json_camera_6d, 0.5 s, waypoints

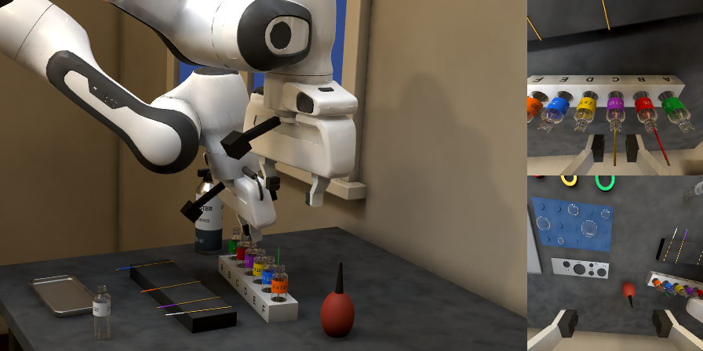R 38 17 1167, -4 97 22, -57 -21 80, 80. L -21 93 1488, 20 93 31, -35 -23 91, 22. Camera 1382, 4 -97 -22
{"right": {"position": [0.038, 0.017, 1.167], "rotation": [-0.821, 0.093, -0.563, -0.569, -0.209, 0.795], "gripper": 0.080}, "left": {"position": [-0.021, 0.093, 1.488], "rotation": [-0.913, 0.292, -0.285, -0.355, -0.226, 0.907], "gripper": 0.022}}

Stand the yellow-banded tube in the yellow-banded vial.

{"right": {"position": [0.038, 0.017, 1.167], "rotation": [-0.821, 0.093, -0.563, -0.569, -0.209, 0.795], "gripper": 0.080}, "left": {"position": [-0.021, 0.090, 1.487], "rotation": [-0.913, 0.293, -0.283, -0.354, -0.225, 0.908], "gripper": 0.000}}
